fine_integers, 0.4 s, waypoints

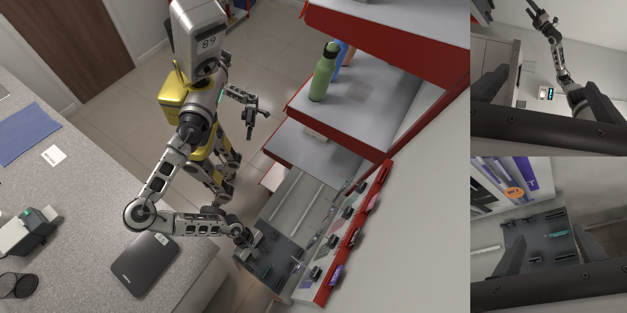R 379 -522 927, 58 -29 -76, -45 -89 0, 68. L 224 12 989, 9 -99 12, -1 12 99, 110. Base. Camera 346 -629 1843, -15 49 -86, 97 22 -5
37930,-52150,92693,27327,-6510,10057,6800,22368,1160,98914,14450,630,723,11000,0,0,0

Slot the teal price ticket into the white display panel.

39337,-54363,80820,27335,-6049,10483,6800,22345,1147,98907,14448,631,721,11000,-3,1,2
